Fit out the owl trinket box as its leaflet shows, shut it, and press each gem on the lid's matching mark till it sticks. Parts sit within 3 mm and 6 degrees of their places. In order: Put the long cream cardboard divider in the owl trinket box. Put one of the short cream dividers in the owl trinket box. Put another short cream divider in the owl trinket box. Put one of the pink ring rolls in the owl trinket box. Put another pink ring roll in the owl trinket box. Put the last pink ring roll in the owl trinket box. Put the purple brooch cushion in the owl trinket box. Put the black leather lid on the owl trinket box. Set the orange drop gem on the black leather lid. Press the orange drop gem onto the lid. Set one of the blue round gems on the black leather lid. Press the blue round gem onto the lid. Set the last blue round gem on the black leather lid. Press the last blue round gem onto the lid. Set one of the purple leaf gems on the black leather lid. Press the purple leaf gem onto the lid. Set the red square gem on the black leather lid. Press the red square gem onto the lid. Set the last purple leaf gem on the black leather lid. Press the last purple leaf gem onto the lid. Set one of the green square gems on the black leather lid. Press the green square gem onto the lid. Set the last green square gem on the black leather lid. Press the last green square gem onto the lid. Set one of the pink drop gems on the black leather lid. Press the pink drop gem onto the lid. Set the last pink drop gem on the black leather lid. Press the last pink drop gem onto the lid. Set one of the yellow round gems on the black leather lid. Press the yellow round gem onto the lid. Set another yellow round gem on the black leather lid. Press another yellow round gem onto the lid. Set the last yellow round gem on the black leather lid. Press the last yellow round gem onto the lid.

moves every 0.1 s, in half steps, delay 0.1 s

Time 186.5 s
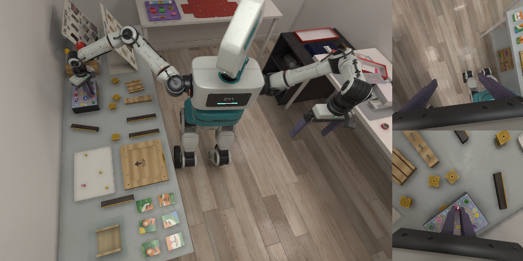C558 R373760459500600500451500413015e442666475 L634676359500600500401500490128e666634423

hold
hold
hold
R499512498502502499500
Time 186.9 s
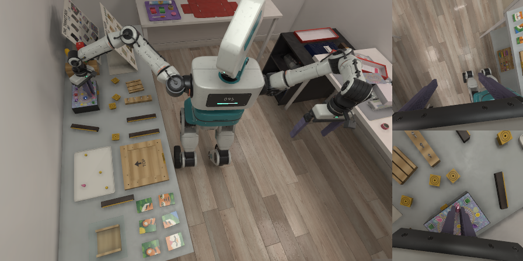C558 R373759460500600500451500413015e442666475 L634676359500600500401500490128e666634423

R499526498
R500528500500502500500
R500520500
R500512500
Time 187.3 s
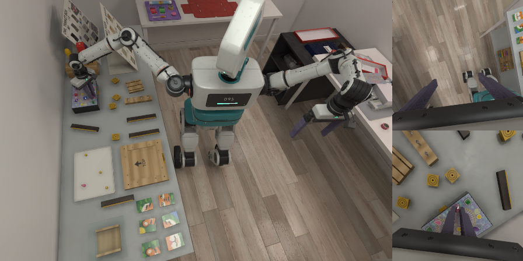C558 R373764460500600500450500414015e441668475 L634676359500600500401500490128e666634423

hold
hold
hold
R500500500500500500508
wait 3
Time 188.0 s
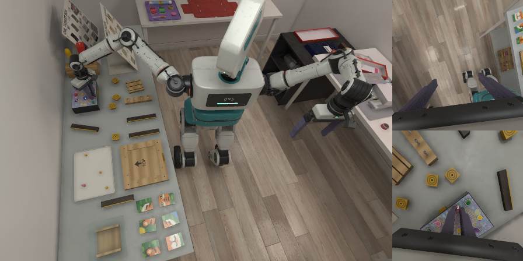C558 R373765460500600500450500414015e440669475 L634676359500600500401500490128e666634423

hold
hold
R500494500
R500484500
R498480496
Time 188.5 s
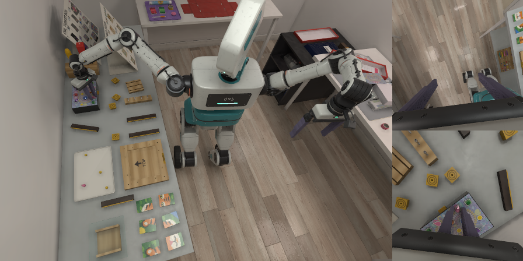C558 R373765460500600500450500414023e441669475 L634676359500600500401500490128e666634423

R497486490
R494496485
R491502482
R492504486
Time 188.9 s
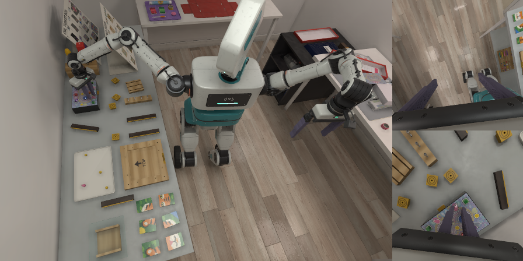C558 R372762458500600500450500414023e440667474 L634676359500600500401500490128e666634423

R496506493
R500510500
R500514500
R500512500
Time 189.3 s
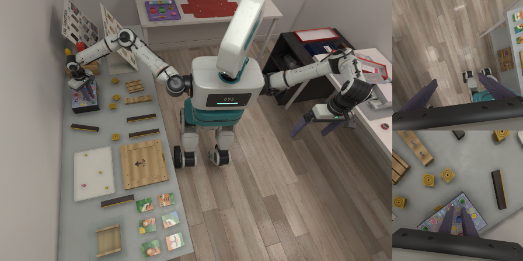C558 R371763456500600500450500414023e439668473 L634676359500600500401500490128e666634423

hold
hold
R500484500
R501460493e508484502
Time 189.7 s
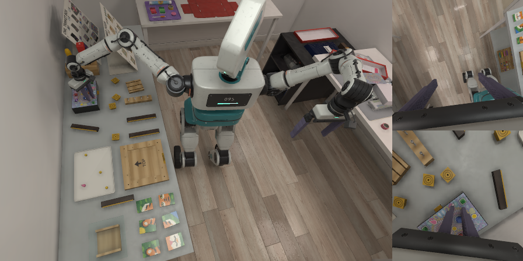C558 R371763456500600500450500414022e439668472 L635676359500600500401500490128e666634423

R505460454500496500500e505478493
R512478412500492500500
R513494389500488500500
R512502382500488500500
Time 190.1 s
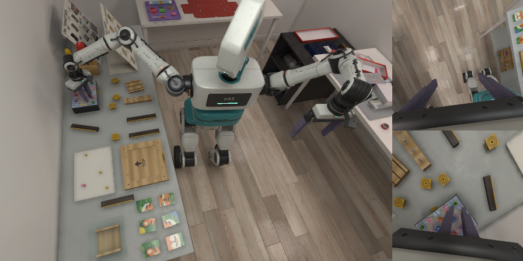C558 R372756446500600500452500412023e439664470 L635676359500600500401500490128e666634423

R513506380500488500500
R514506379498488501500
R514506379498488501500
R514506379499488498500
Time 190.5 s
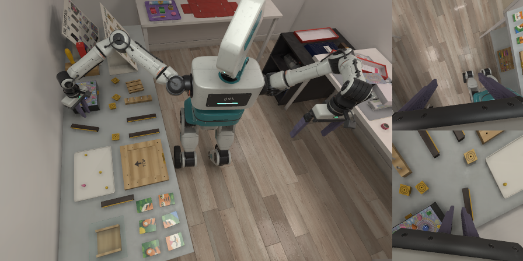C558 R375757420500600501461500408023e433662459 L634676359500600500401500490128e666634423

R514506379499488498500
R513506381498488501500e470528441
R513504381498488501500
R514504379498488501500
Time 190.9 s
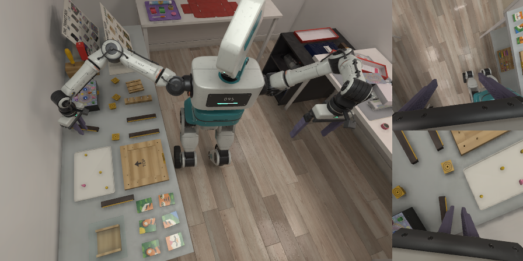C558 R378759393500600501469501405023e426666445 L634676359500600500401500490128e666634423

R514506379500488500500
R513506380498488501500
R513506380498488501500
R513506380498486501500
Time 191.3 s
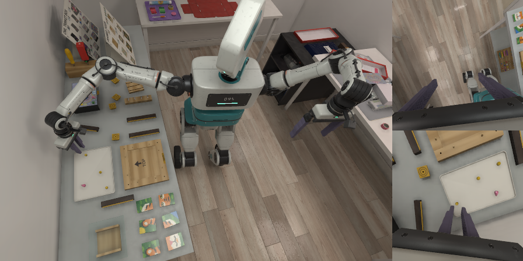C558 R382760366501600500478500402023e421677428 L634676359500600500401500490128e666634423

R512506380498488501500
R512508382499490503500
R510520397499490503500
R510532417499490503500
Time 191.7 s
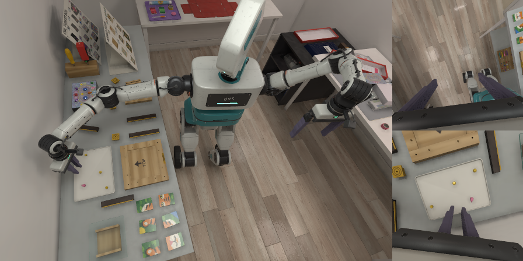C558 R385761341501600500487500401023e423699404 L634676359500600500401500490128e666634423

R503538455
R498536483
R495522498
hold
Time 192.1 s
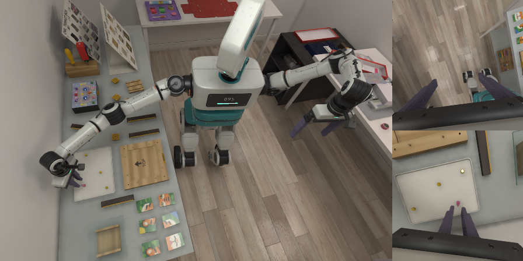C558 R386769329501600500491500400023e430704390 L634676359500600500401500490128e666634423

hold
hold
R508516498500500500503
R519534497
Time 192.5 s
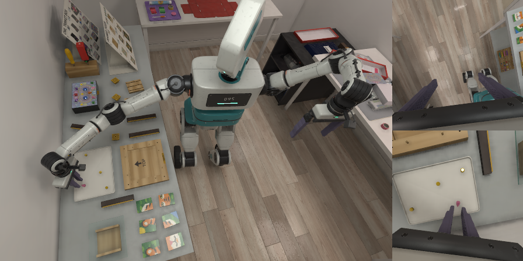C558 R386770329500600500491500400023e430705391 L634676359500600500401500490128e666634423

R516540496
R506534499
R502520499
hold
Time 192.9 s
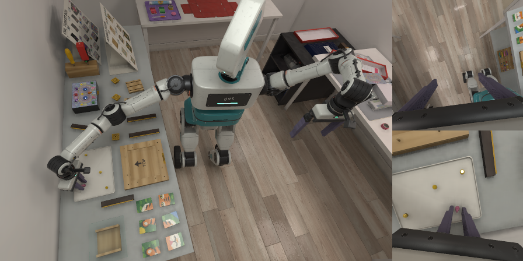C558 R389778329500600500491500400026e430708392 L634676359500600500401500490128e666634423

R500500500
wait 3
R500500500500500500487
hold
hold
